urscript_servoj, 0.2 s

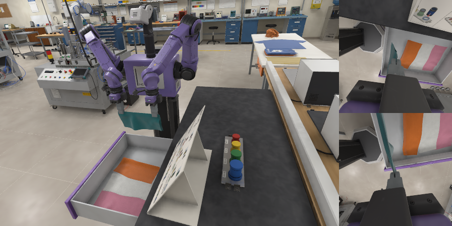R joints 155 14 38 119 -16 -62 -20, 392 -80 971, 0 1 -100, 100 0 0, 2. L joints 163 10 27 123 -7 -57 144, 392 123 971, 0 0 -100, 100 0 0, 2. Torso joints 697. Base. Camera 1247 491 1502, -82 -27 -50, -28 96 -7
servoj([2.7082, 0.2393, 0.6644, 2.0827, -0.2710, -1.0748, -0.3567]) # right
rq_move(250) # right
servoj([2.8531, 0.1797, 0.4753, 2.1500, -0.1231, -0.9890, 2.5210]) # left
rq_move(250) # left
set_torso([0.697])
set_base([0.000, 0.000, 0.0000])

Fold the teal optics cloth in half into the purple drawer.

servoj([2.7097, 0.2392, 0.6642, 2.0838, -0.2706, -1.0753, -0.3553]) # right
rq_move(255) # right
servoj([2.8544, 0.1797, 0.4753, 2.1511, -0.1234, -0.9898, 2.5210]) # left
rq_move(255) # left
set_base([0.000, 0.000, 0.0001])
